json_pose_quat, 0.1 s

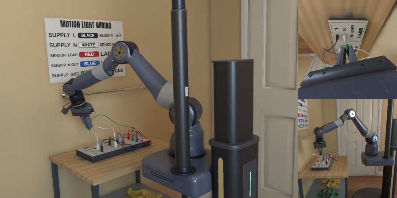R 592 153 171, 6 -36 -93, 95 30 -6, 13. Base. Camera -751 886 516, 75 -64 -15, -65 -76 -4
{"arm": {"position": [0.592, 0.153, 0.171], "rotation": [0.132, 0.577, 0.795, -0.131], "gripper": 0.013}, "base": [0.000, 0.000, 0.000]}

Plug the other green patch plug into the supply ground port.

{"arm": {"position": [0.604, 0.141, 0.167], "rotation": [0.203, 0.573, 0.775, -0.174], "gripper": 0.000}}
